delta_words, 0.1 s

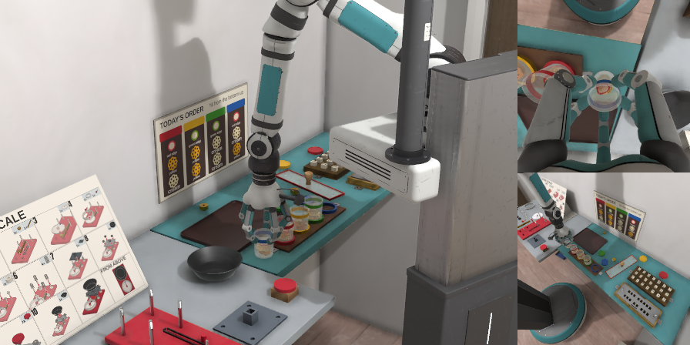R 7 906 1704, 0 100 0, -99 0 -16, 48, tips 0 -32 146, 31 -10 146, 19 26 146, -19 26 146, -29 -10 146. Base. Camera 971, 0 40 92, 100 1 0

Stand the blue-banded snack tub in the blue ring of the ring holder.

R up 21 tipnear 1 cw 1 close 15t500503499i496502499m496496498r502497499l504501499
